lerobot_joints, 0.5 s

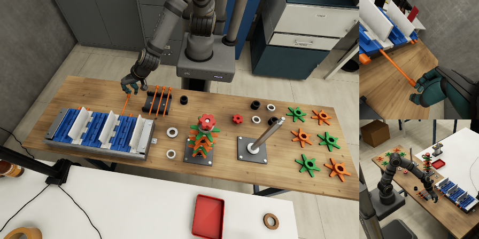R joints 2 21 -30 123 -49 30 103, 357 -271 44, -1 0 -100, -1 -100 0, 14, tips 13 26 104, 17 52 105, 4 53 105. Torso joints 494. Base. Camera 818 16 652, -50 -8 -86, -15 99 0
{"j1.pos": 1.8, "j2.pos": 20.7, "j3.pos": -30.1, "j4.pos": 123.3, "j5.pos": -49.0, "j6.pos": 29.9, "j7.pos": 103.0, "grip.pos": 17, "thumb_x.pos": 12.7, "thumb_y.pos": 26.0, "thumb_z.pos": 104.4, "index_x.pos": 17.4, "index_y.pos": 52.5, "index_z.pos": 105.1, "middle_x.pos": 3.5, "middle_y.pos": 52.8, "middle_z.pos": 105.4, "t1.pos": 494.3, "forward.pos": 0.0, "left.pos": 0.0, "turn_left.pos": 0.0}

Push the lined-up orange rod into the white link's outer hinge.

{"j1.pos": 5.0, "j2.pos": 32.7, "j3.pos": -22.4, "j4.pos": 103.1, "j5.pos": -37.7, "j6.pos": 37.3, "j7.pos": 95.9, "grip.pos": 18, "thumb_x.pos": 13.0, "thumb_y.pos": 25.6, "thumb_z.pos": 104.5, "index_x.pos": 19.1, "index_y.pos": 52.7, "index_z.pos": 105.2, "middle_x.pos": 3.5, "middle_y.pos": 52.3, "middle_z.pos": 105.7, "t1.pos": 494.2, "forward.pos": 0.1, "left.pos": 0.0, "turn_left.pos": 0.0}
